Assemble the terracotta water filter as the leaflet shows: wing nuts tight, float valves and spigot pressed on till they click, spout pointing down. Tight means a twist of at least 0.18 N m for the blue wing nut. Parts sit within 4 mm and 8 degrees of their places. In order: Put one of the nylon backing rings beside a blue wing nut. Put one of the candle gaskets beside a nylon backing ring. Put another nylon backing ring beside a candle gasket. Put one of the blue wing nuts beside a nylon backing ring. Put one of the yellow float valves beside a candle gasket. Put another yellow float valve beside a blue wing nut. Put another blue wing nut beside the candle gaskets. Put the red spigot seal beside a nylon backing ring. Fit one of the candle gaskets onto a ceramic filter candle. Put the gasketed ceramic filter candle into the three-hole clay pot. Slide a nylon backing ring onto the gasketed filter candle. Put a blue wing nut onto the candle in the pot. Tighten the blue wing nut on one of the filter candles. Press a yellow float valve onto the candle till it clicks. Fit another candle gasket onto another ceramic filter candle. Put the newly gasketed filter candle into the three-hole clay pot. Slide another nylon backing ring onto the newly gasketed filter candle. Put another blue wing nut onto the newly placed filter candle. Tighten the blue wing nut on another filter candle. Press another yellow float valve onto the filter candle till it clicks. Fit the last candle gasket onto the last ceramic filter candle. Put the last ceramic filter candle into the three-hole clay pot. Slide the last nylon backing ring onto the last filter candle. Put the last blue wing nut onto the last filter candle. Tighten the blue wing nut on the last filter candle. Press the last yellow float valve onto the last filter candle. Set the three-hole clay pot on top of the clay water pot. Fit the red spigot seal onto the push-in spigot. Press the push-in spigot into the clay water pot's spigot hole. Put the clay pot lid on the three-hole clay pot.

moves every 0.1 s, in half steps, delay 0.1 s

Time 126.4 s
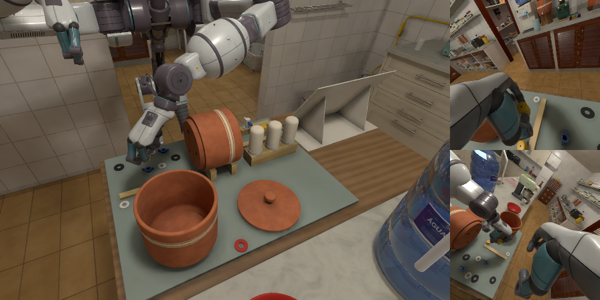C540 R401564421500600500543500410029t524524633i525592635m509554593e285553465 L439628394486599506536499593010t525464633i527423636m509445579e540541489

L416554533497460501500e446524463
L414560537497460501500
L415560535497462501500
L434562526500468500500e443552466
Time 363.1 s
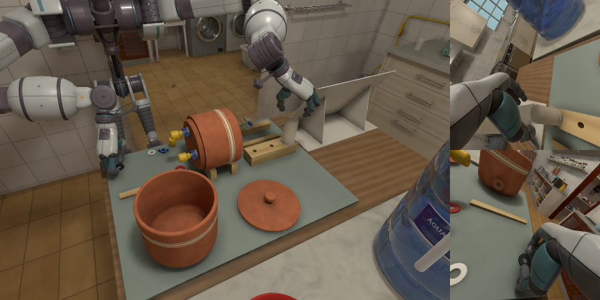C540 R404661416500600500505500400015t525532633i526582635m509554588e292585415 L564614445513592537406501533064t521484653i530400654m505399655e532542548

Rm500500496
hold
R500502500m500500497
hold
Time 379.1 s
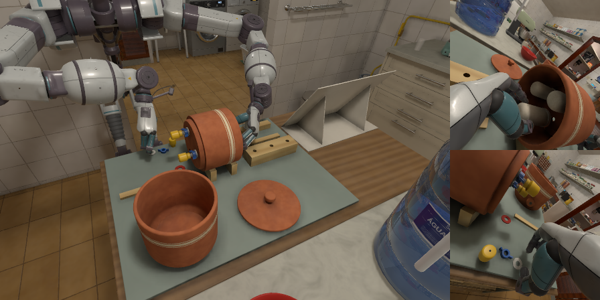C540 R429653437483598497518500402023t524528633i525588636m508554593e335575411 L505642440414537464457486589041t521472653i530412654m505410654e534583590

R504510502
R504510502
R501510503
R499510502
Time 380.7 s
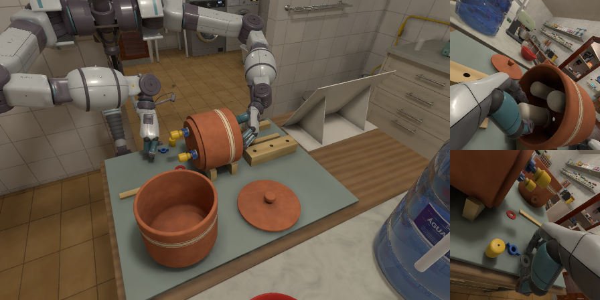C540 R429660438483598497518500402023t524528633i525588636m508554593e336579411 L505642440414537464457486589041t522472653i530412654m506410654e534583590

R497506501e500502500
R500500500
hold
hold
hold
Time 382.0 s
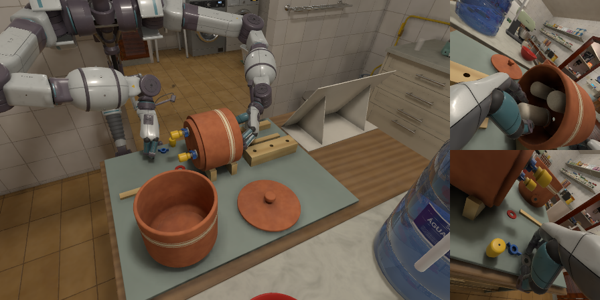C540 R430660438483598497518500402016t524533633i526584635m508554593e336579412 L505642440414537464457486589041t522472653i530412654m506410654e534583590

Rt500502500i500495500
Rt500503500i500495500
Rt500503500i500495500
Rt500499500i500499500
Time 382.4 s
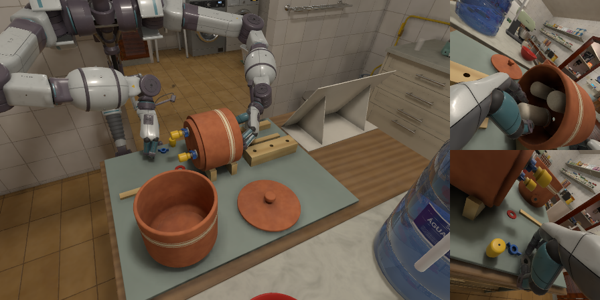C540 R430660438483598497518500402012t524534633i526579636m508554593e336579412 L505642440414537464457486589041t522472653i530412654m506410654e534583590

Rt500501499i500498499m500500498
R497502501t501502498i501498498m500499496
R498502499t501504498i501496498
Rm500500496
R500504500t500503499m500500496
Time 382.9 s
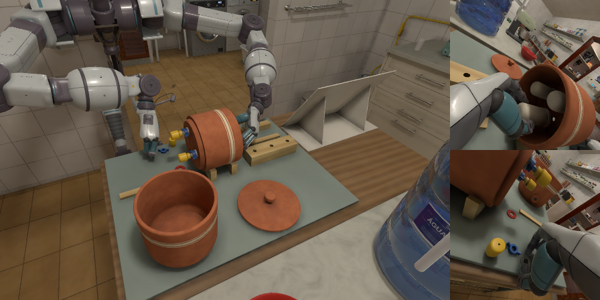C540 R429660438483598497518500402011t525535633i526579635m508554589e336579412 L505642440414537464457486589041t522472653i530412654m506410654e534583590

Rm500500496
R500502500m500500496
hold
Rm500500497
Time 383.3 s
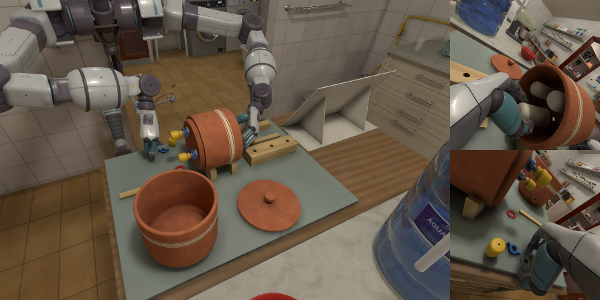C540 R429660438483598497518500402011t525535633i526578635m508554585e336579412 L505642440414537464457486589041t522472653i530412654m506410654e534583590

Rm500501497
hold
hold
R500494500
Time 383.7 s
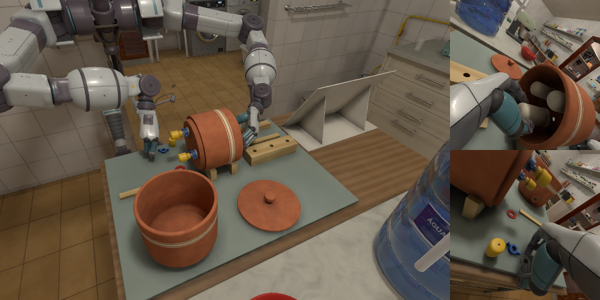C540 R429660438483598497518500402012t525535633i526578635m508555581e336579412 L505642440414537464457486589041t522472653i530412654m506410654e534583590

R500484500
R500464500
R500450500501500498500e493470497
R501450494507502490500
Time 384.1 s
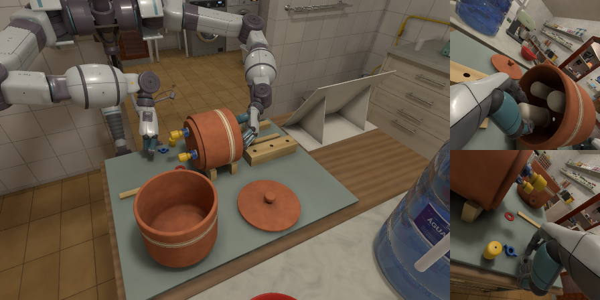C540 R429656438483598497518500402012t525535634i526578635m508555581e336577411 L505642440414537464457486589041t522472653i530412654m506410654e534583590

R502460486516506481500
R501480479523508475500
R503488475524510472500
R502494477525510470500e421522503
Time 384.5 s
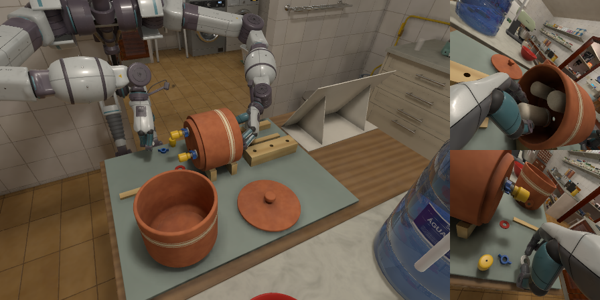C540 R430649435496600509514509401012t525535634i526578635m508555581e326575410 L505642440414537464457486589041t522472653i530412654m506410654e534583590

R504496478525510470500e422522505
R504496478523508469500e421524509
R504496478523510469500e423530512
R502500477525510470500e427530514
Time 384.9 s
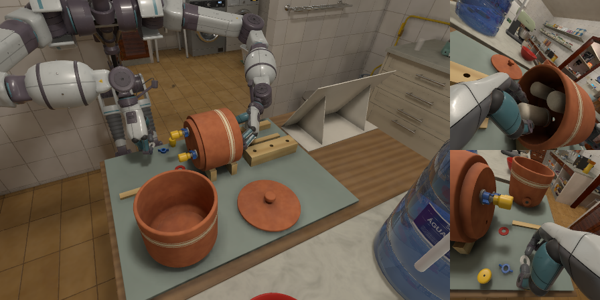C540 R432648432517595525511523403012t525535634i526578635m508555581e311580411 L505642440414537464457486589041t522472653i530412654m506410654e534583590

R504500478525510470500e432530517
R504498478523510469500e434528518
R503500479523510469500e438530519
R503502479525510470500e441532521
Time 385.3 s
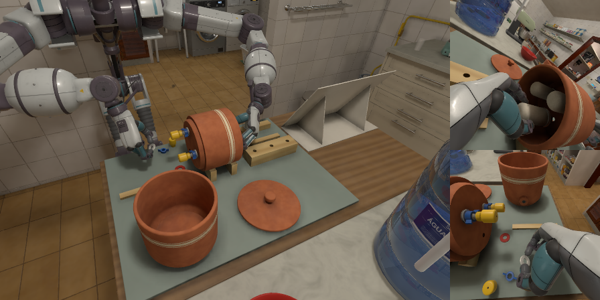C540 R434647428538584538510537408012t525535634i526578635m508555581e298585414 L505642440414537464457486589041t522472653i530412654m506410654e534583590

R506500478525510470500e445530523
R503502479525510470500e449530523
R503504479523510469500e451532523
R505506480523510469500e456532523
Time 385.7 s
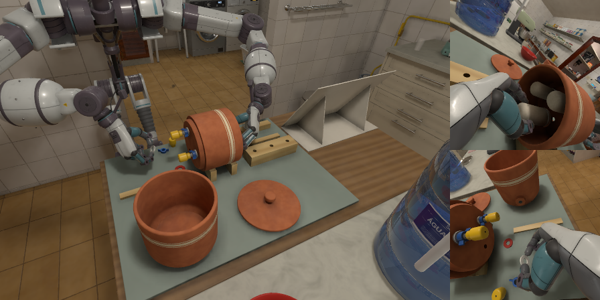C540 R436646424556567549513551415012t525535634i526578635m508555581e287591418 L505642440414537464457486589041t522472653i530412654m506410654e534583590

R505502480525510470500
R506506483525510470500
R506508483525510470500
R506510483525510470500
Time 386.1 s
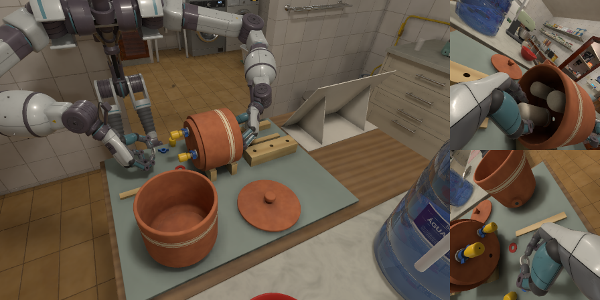C540 R438646420571545554519561423012t525535634i526578635m508555581e280597423 L505642440414537464457486589041t522472653i530412654m506410654e534583590

R507508481525510470500
R510510485523510471500
R514510489522508473500e496532514
R522510500516506481500e510526507 Lt502473493
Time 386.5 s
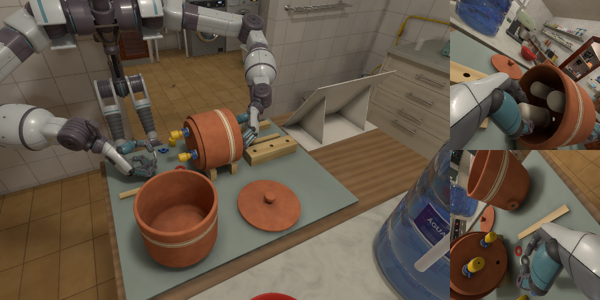C540 R440646417581520554528569433012t525535634i526578635m508555581e276605427 L505642440414537464457486589041t522472653i530412654m506410654e534583590

R530506507509504491500e520520500
R526500510502502496500e519512498
R513502506501502498500
hold
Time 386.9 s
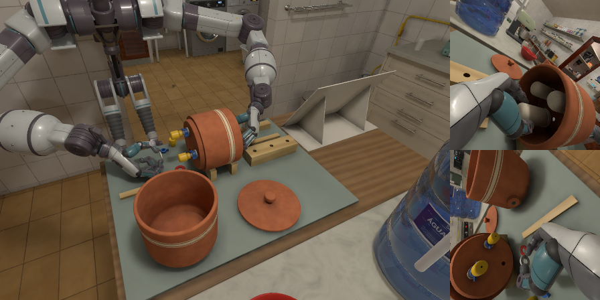C540 R445647418584512554531571436012t525535634i526578635m508555581e279609427 L505642440414537464457486589041t521472653i530412654m506410654e534583590

hold
hold
hold
R502500501
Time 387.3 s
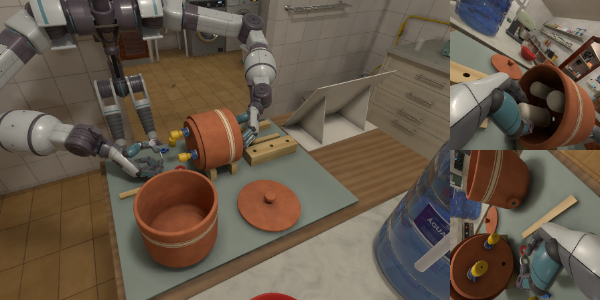C540 R445647418584511553531571436012t525535634i526578635m508555581e279609427 L504642440414537464457486589041t521472653i530412654m506410654e534583590

R505500503 L500500500
R509500504 L497502501
R510500507 L496502500e497510501
R511500505 L495500497e496514503
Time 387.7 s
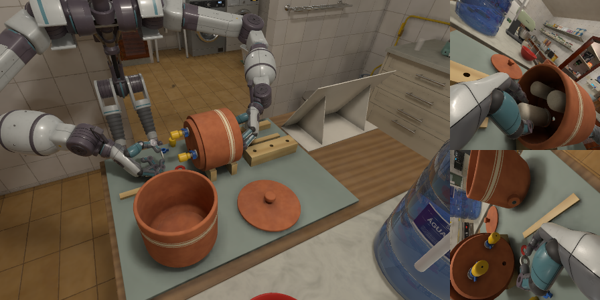C540 R447647419584511553531571436012t525535634i526578635m508555581e280609427 L504643440414537464457486589041t521472653i530412654m506410654e534583590

R509500504 L495500497e497512501
R509500504 L495500497e498508504
R509498504 L496498498e498508504
R511498505 L495498497e498510499
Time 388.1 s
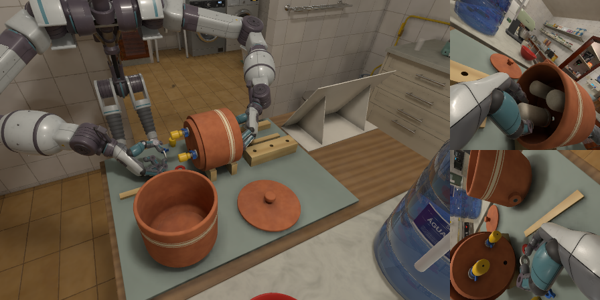C540 R449647420584511553531571436012t525535634i526578635m508555581e282610427 L503643439414537464457486589041t521472653i530412654m506410654e533586591

R509500504 L493500497e498510499
R509500504 L489500495e498508499
R498500499 L500500500e500498500
Le501496498
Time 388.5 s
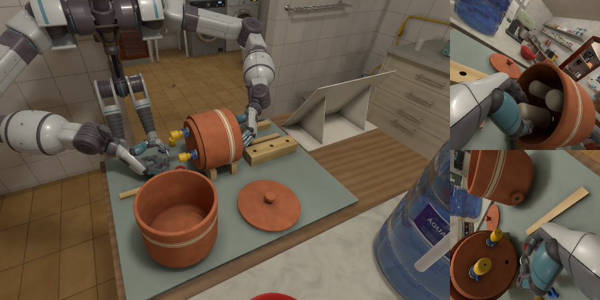C540 R451647421584512553531571436012t525535634i526578635m508555581e283611427 L503642439414537464456486589041t520472653i530412654m506410654e533587591

hold
Lt505473493
L500498500
hold
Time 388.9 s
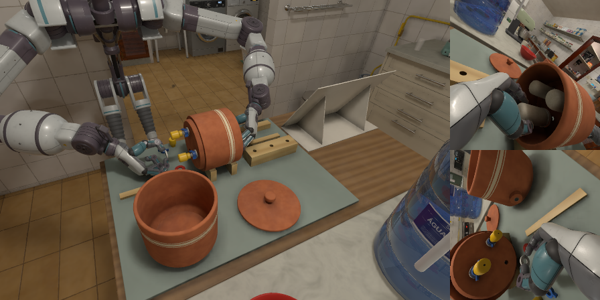C540 R450647420584512553531571436012t525535634i526578635m508555581e283611427 L503643439414537464457486589041t521472653i530412654m506410654e533587591

L500498500
L505498503
L510498507e498506508
Le497510505
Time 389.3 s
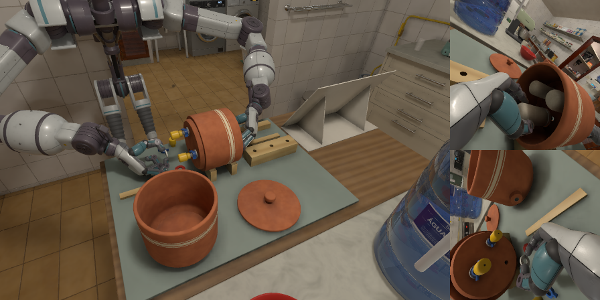C540 R450647420584511553531571436012t525535634i526578635m508555581e283611427 L503643439414537464457486589041t521473653i530412654m506410654e533587591

L505500503
hold
hold
hold
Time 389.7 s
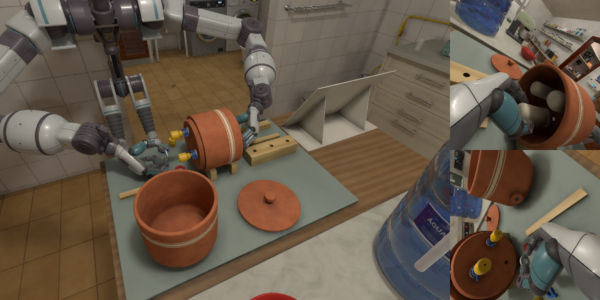C540 R450647420584512553531571436012t525535634i526578635m508555581e283611427 L504642440414537464457486589041t521473653i530412654m506410654e533588592

hold
R504500502 L499500502
R507500503
R508500506 L497500501
R509500504 L496500498e497510501
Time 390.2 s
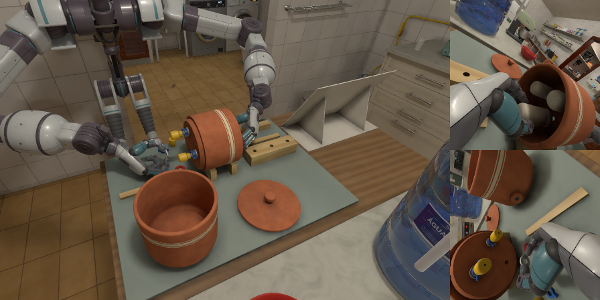C540 R450647420584511553531571436012t525535634i526578635m508555581e283611427 L504643440414537464457486589041t521473653i530412654m506410654e533588592

R509500504 L495500497e497512501
R509500504 L495500497
R509500504 L495498497
R509498504 L495498497
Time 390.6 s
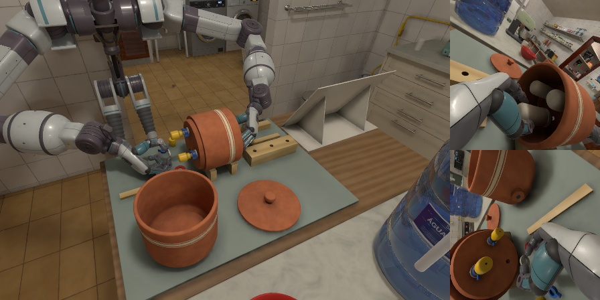C540 R452647421584512553531571436012t525535634i526578635m508555581e285612426 L503643440414537464457486589041t521473653i530412654m506410654e533589592

R509500504 L495500497
R509500504 L493500497
R500500500 L500500500
hold
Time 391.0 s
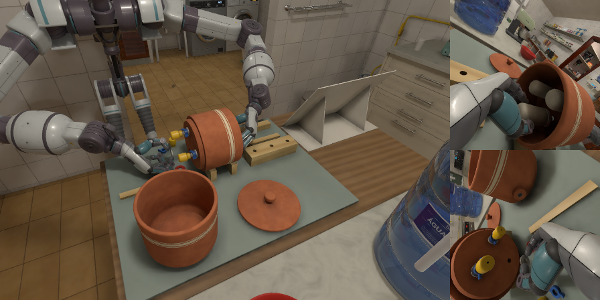C540 R454647422584512553531571436012t525535634i526578635m508555581e287613426 L503643439414537464457486589041t521472653i530412654m506410654e533589592

hold
hold
hold
hold
L505498503
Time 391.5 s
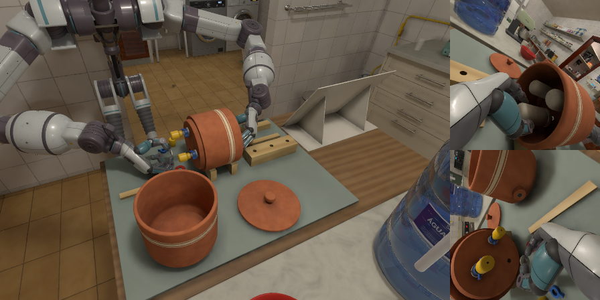C540 R454647422584512553531571436012t525535634i526578635m508555581e286613426 L503643439414537464457486589041t521473653i530412654m506410654e533590592

L511498505
L510498507
hold
hold
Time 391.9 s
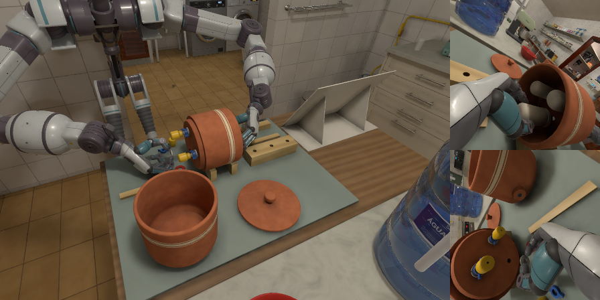C540 R454647422584512553531571436012t525535634i526578635m508555581e286613426 L504643440414537464457486589041t521473653i530412654m506410654e532589592

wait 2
R504500502 L501500498
R507500503 L499500497
R509500504
R509500504 L496498498
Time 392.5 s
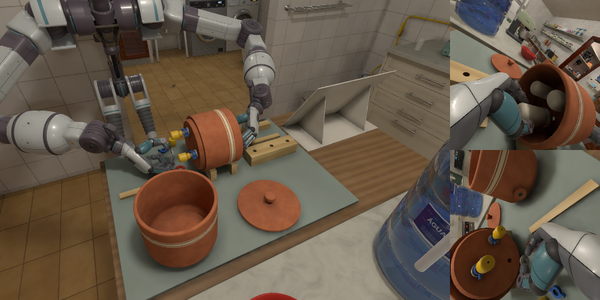C540 R455647422584512553531571436012t525535634i526578635m508555581e287613426 L504643440414537464457486589041t521473653i530412654m506410654e532589592

Rt499504498i500496499 L495498497
L495498497
L495500497
L495500497
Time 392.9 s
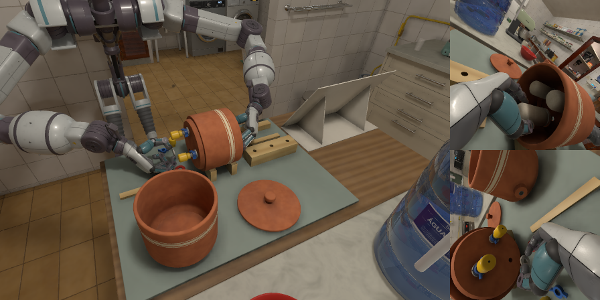C540 R455647423584511553531571436011t524535633i526579636m508555581e288613426 L503642439414537464457486589041t521473653i530412654m506410654e533590592

L493500497
L491498496
L500500500
hold
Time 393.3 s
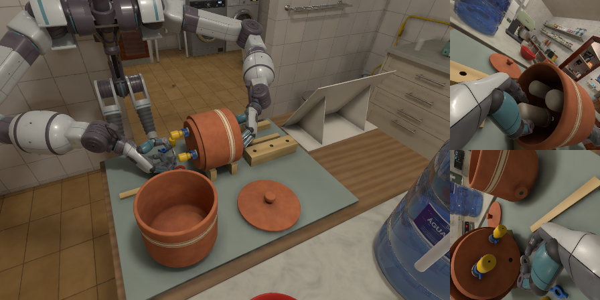C540 R456647423584512553531571436011t524535633i526579636m508555581e288613426 L503642439414537464457486589041t521472653i530412654m506410654e533590592

L500500500
hold
hold
hold
L505498503
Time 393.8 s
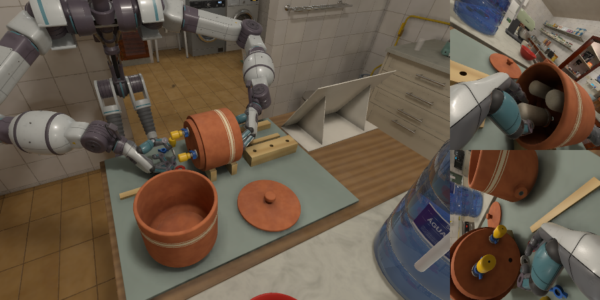C540 R455647423584512553531571436011t524535633i526579636m508555581e288613426 L503643439414537464457486589041t521473653i530412654m506410654e532590592

L511498505
L511500505
hold
hold
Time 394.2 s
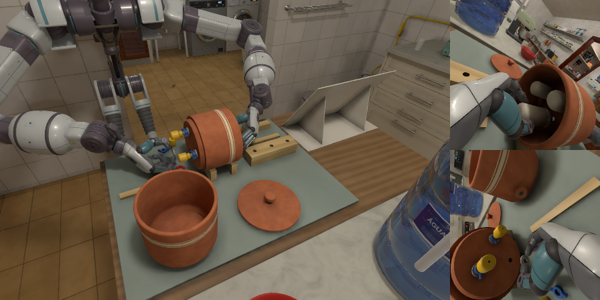C540 R455647423584512553531571436011t524535633i526579636m508555581e288613426 L504643440414537464457486589041t521473653i530412654m506410654e532590592

L500498500
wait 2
L499498502
L497498501
L495498497
L495500497t504472492
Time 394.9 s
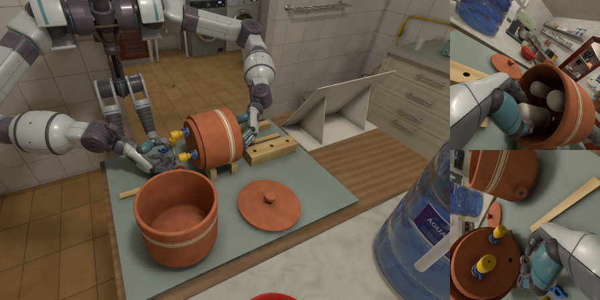C540 R455647423584512553531571436011t524535633i526579636m508555581e288613426 L504642440414537464457486589041t521473653i530412654m506410654e532590592

L495500497
L495500497
L495498497
L493498497
